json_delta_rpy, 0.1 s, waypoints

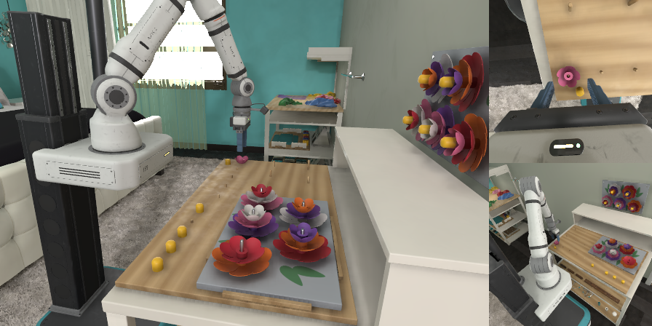R 452 283 843, 0 0 -100, -3 -100 0, 64. Base. Camera 647 -823 1148, -16 94 -32, 99 17 1

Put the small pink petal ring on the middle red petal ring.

{"arm": {"position": {"x": 0.2, "y": 4.6, "z": -15.5}, "rotation": {"roll": 0.5, "pitch": 0.0, "yaw": 0.0}}}
